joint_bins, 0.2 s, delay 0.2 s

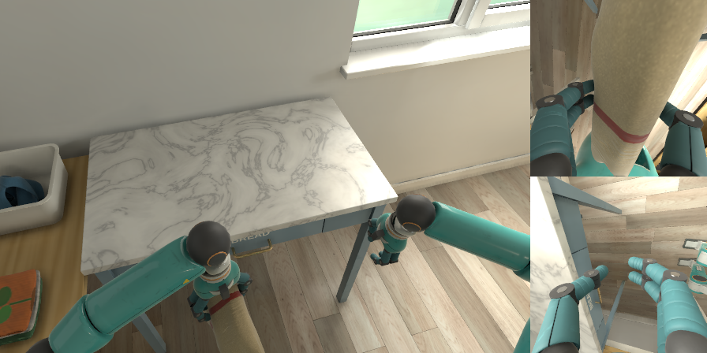R joints 132 84 -80 109 99 -87 -128, 539 -246 953, 26 1 -97, -97 -4 -26, 28, tips 0 -23 146, 12 22 147, -12 22 147. L joints 133 69 -65 106 -64 106 0, 452 151 1010, 0 0 -100, 30 -95 0, 65, tips 0 43 146, 12 -37 146, -12 -40 147. Torso joints 330. Base. Camera 135 124 1748, 65 -14 -75, -21 -98 0

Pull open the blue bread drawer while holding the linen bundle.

121 110 126 139 101 142 158 57 128 128 128 128 128 128 128 128 128 128 128 128 128 128 128 128 101 128 128 128 128 128 128 128 128 128 128 128 128 128
